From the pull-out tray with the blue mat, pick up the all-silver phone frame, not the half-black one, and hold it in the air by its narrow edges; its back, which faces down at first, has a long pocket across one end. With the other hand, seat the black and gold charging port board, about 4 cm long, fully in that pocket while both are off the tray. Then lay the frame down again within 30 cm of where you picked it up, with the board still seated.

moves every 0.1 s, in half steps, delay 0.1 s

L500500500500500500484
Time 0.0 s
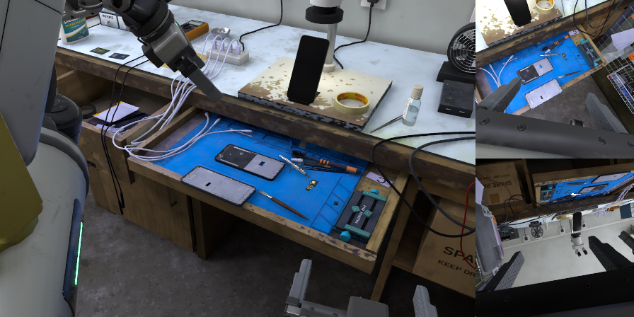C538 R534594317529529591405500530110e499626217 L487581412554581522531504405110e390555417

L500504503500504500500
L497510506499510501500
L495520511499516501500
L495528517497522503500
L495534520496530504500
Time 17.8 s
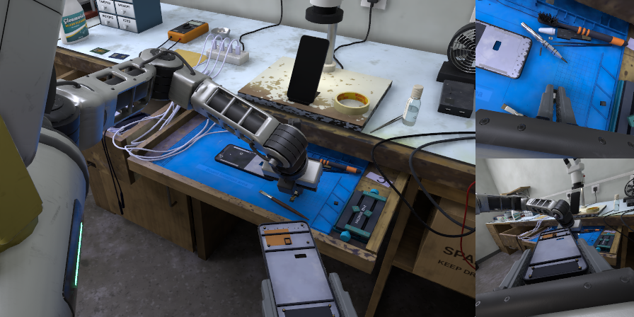C538 R519608327489503599599500511076e490630214 L533649416521586545591500458006e461584429

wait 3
R510494512 L500486500e501488501
R522486523503500500500 L500466497
R531480535 L501440490500506500500
R535478539503500500500 L499424477500514500500
R531480535 L499418458500524500500
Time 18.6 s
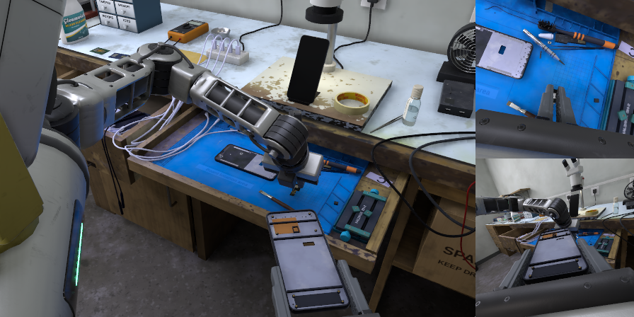C538 R524605331489501599599500511076e495631219 L533642415522586545590500456006e461581429

R523486525501500501500 L500416442501532499500
R512492514 L500414434501534499500
L498416432501536499500e510466498
L498416432501536499500
L500416431501536499500
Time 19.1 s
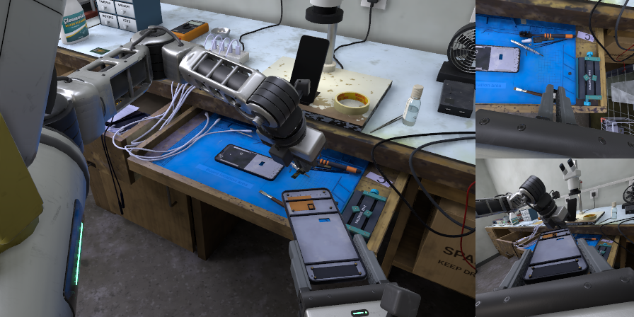C538 R529602337489500599599500511076e501630226 L532618400536586537573499432006e461573430

L500422431500538500500
L498426432500538500500
R500500500 L498436432501536499500
L498446429501536499500
L498464429500536497500
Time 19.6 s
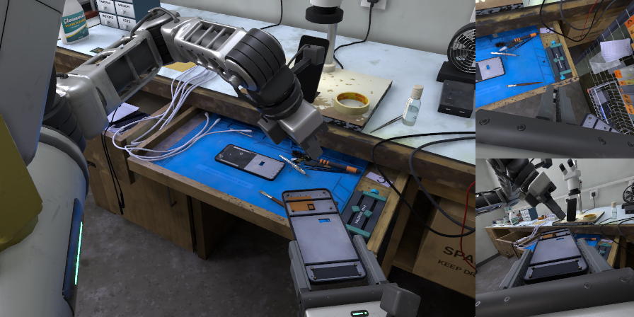C538 R529602337489500599599500511076e500630226 L531597380548585523545500410006e467565427

L497480431500536497500e521486487
L498496438501532499500e519488488
L497510448500528500500
L499524469500516500500
L500530489500506500500
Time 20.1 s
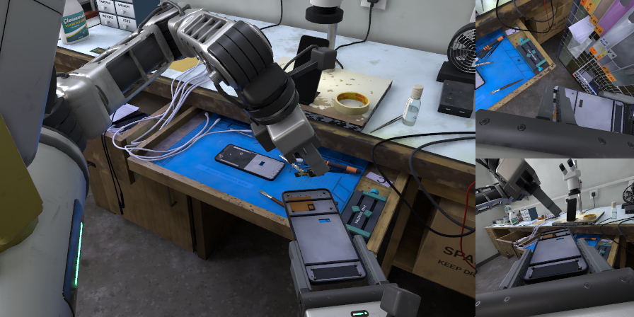C538 R529602337489500599599500511076e501630226 L531593363554584508514500401006e473562423

L500522497
hold
hold
hold
L499506501499500501500
L497512500499498501500
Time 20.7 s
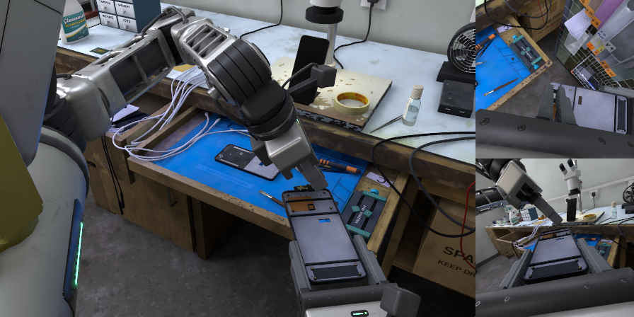C538 R529602337489500599599500511076e501630226 L531597361554584506511500401006e474564423

L497516500
L499514499
hold
hold
L500502500
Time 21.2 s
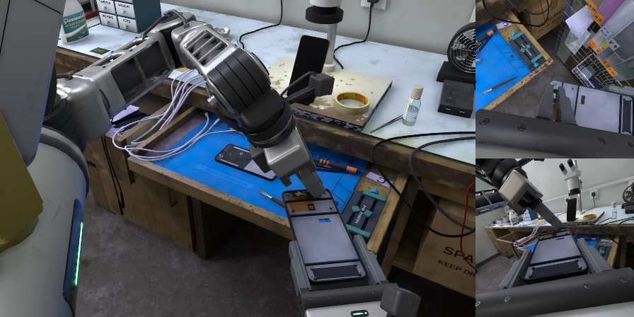C538 R529602337489500599599500511076e501630226 L530600361553584506512500401006e473566423

hold
L500500500499500501506
hold
L500496500500500500500
L500484500
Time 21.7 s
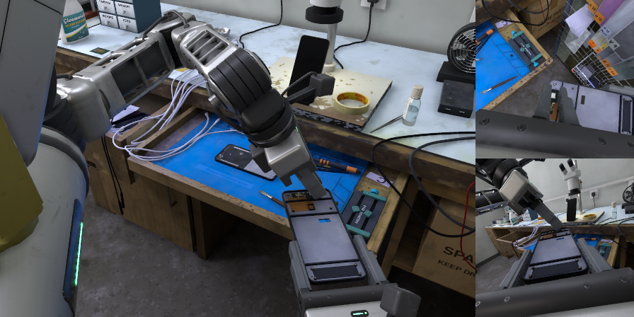C538 R529602337489500599599500511076e501630226 L530600361553585506512499401012e473566423

L500470497500502500500
L500470494500512500500
L501480490500522500500
L503490489500530500500
L502498486500534500500
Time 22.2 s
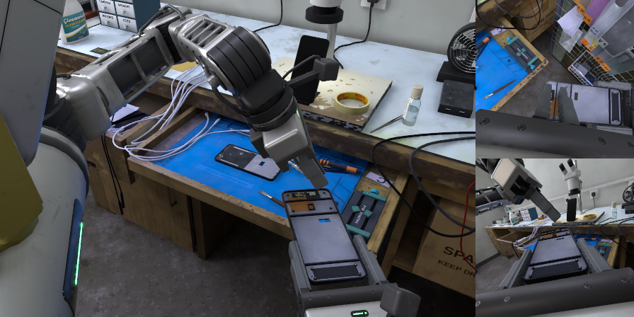C538 R529602337489500599599500511076e501630226 L530594359553585500500499400012e473564424

L501500484500536500500
L500500483501536501500
L498500484501536501500
L500502486499536501537
L500500486499536501500
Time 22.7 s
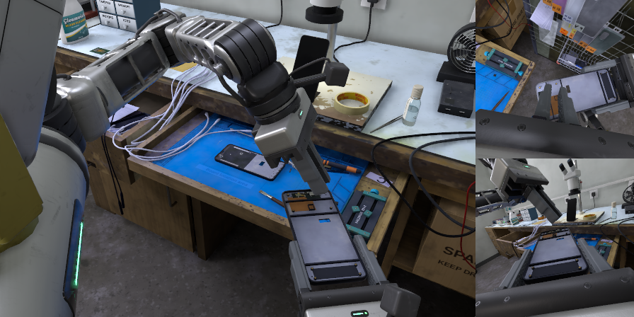C538 R529602337489500599599500511076e501630226 L530594355549585482467500406012e470566426

L498500484500536500540e494504503
L498500484500534500526e496498502
L500502486500534500532e500504500
L498500487501536501500
L497500486501536501500
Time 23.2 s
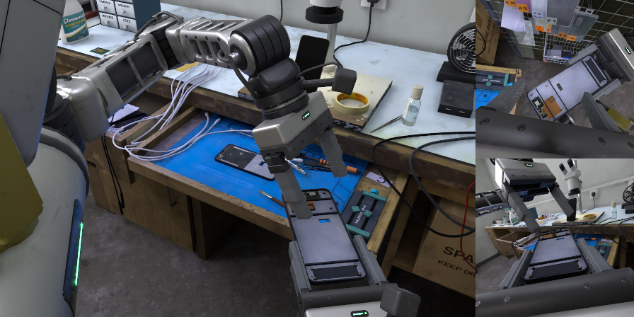C538 R529602337489500599599500511076e501630226 L530594351539586466434500425096e469568426

L497500486500536500500
L498500484499536501500
L497502486499536501500
L497502486500536500500
L495500487500536500500
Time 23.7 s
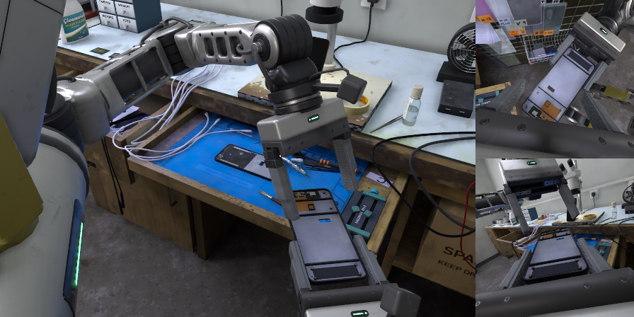C538 R529602337489500599599500511076e501630226 L529594347526586455414499449096e471570425

L495500487501534501500
L497500489501534501500
L497502489500534500500
L498512490500530500500
L498524493500524500500
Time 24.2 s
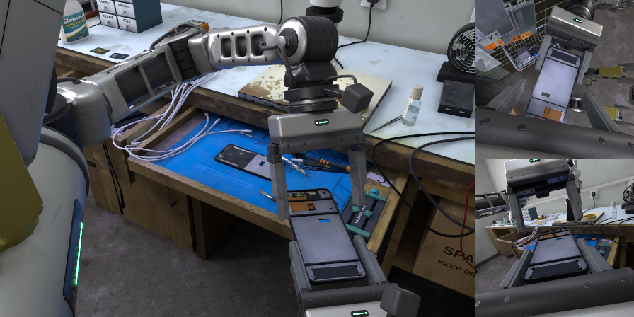C538 R529602337489500599599500511076e501630226 L528595344509586450402498479096e477572422

L498532496500514500500
L499532499
L500520500
L500506500
hold
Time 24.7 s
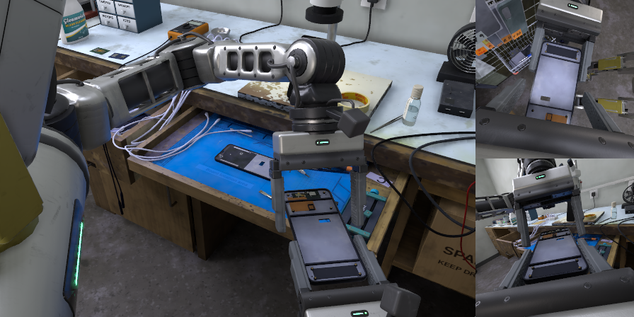C538 R529602337489500599599500511076e501630226 L528601343505586449401498488096e478576421

L500500500
L500500500500500500460
L500500500500500500460
L500500500500500500460
L500500500500500500490
L500500500501500501490
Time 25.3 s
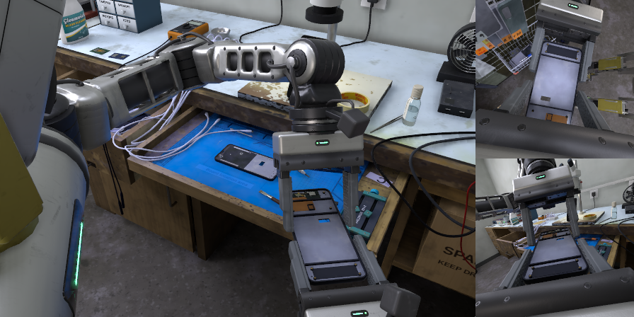C538 R529602337489500599599500511076e501630226 L528601343505586449401499488074e478576421

L500500500501500501490
hold
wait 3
R500500500501500499535
hold
hold
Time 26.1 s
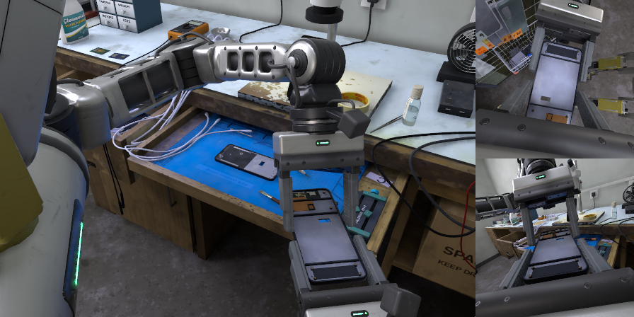C538 R529602337489500599599500511081e500630226 L528601343505586450401498488074e478576421

hold
R501500493 L499502504499498499500
R504500479 L493506513499496499500
R505500460 L488510522500492500500
R505500442 L484512532501488501500
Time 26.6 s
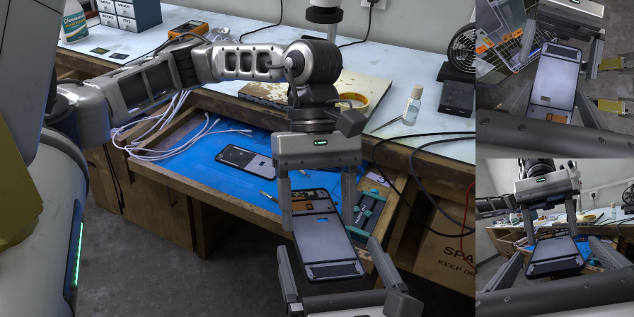C538 R529602335489500599599500511110e500630224 L527602344506586449401498487074e476576422

R507500435 L478516540499486501500
R508500433e472492460 L473522549499484501500
R507500443e474494470 L472524553499482501500
R504500457e481494476 L470524555500482503500
R502500474e490494485 L470526557501482501500
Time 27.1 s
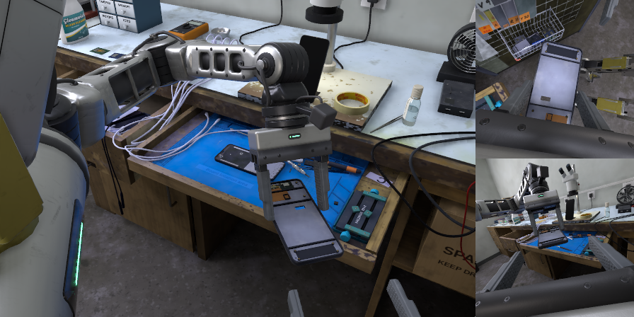C538 R531602318489500599599500511110e492628213 L521607356512586450404497472074e462578429

R501500490e497498494 L470526557500482500500
L470524557499482501500
L470526557499482501500
L469526556501482501500
L470524557500480503500
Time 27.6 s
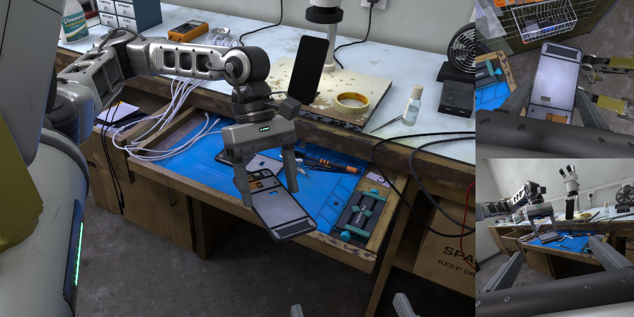C538 R531602315489500599599500511110e491627211 L513614372520586452410496456074e440577434

L470524557499480501500
L470526557499480501500
L470526557500482500500
L470526557500482500500
L470526557500480503500
